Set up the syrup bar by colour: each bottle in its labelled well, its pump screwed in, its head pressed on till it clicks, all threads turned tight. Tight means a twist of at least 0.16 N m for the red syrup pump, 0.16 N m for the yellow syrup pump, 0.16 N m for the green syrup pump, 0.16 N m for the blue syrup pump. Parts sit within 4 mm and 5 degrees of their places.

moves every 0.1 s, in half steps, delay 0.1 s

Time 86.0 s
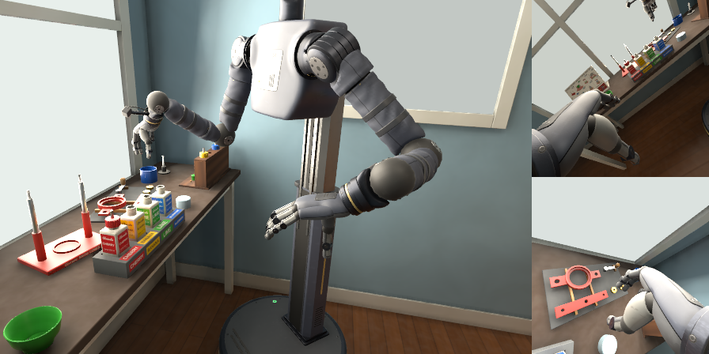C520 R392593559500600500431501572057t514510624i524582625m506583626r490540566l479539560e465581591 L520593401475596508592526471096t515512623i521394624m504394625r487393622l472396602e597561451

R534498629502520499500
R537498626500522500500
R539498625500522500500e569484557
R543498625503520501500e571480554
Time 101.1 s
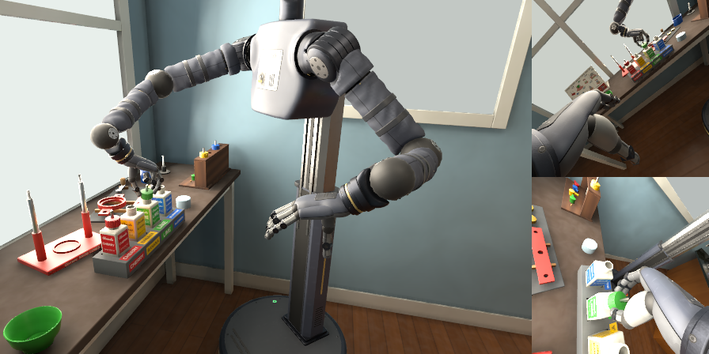C520 R408611501503600499574499567029t515526624i524569624m506571625r490543556l478542551e409532551 L521593401475596508592526471096t515512623i521394624m504394625r487393622l472396602e597560451

R500512504499570498500e492508547
R500510504499598498500e490510572
R499504503500612500500e493512595
R503504501500618500500
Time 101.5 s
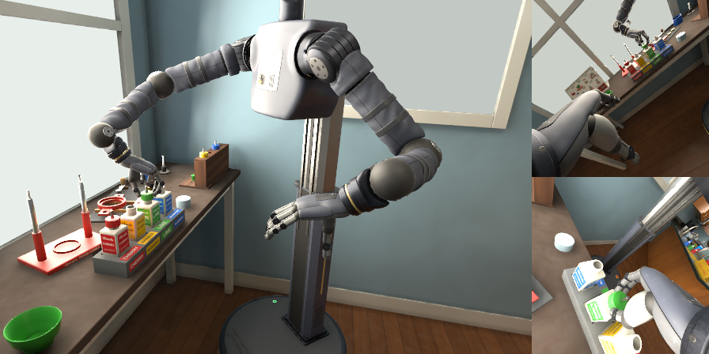C520 R408612502502600497599499516029t515525624i524569625m506571625r490543556l478542551e408534565 L520593401475596508592526471096t515512623i521394624m504394625r487393622l472396602e597561451

R503504501498618501500e505502616
R502504499498618501500
R502504499497610499500
R500504500497592499500e507480571
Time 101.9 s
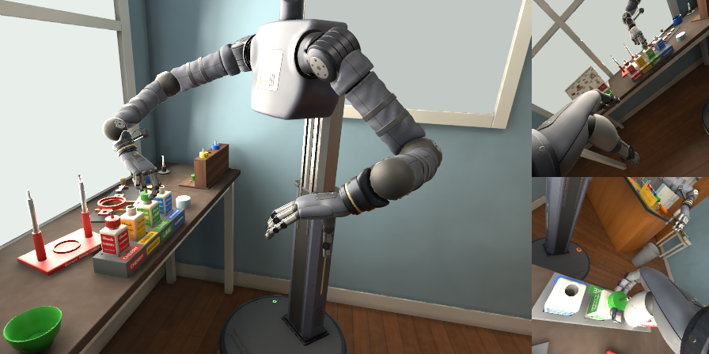C520 R409612502499600497576499435029t515525624i524569625m506571625r490543556l478542551e409534587 L521593401475596508592526471096t515512623i521394624m504394625r487393622l472396602e597560451

R500504500500578500500
R499504498500572500500
R501504497500564500500
R502504499498558501500e508500523
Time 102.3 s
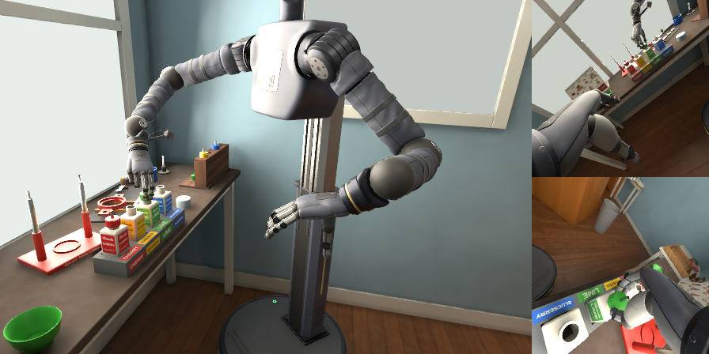C520 R409612501497600498529499404029t515525624i524569625m506571625r490543556l478542551e409528595 L521593401475596508592526471096t515512623i521394624m504394625r487393622l472396602e597561451

R500504500498554501500
R500504500500556500500
R499504498500564500500
R499504498500572500500
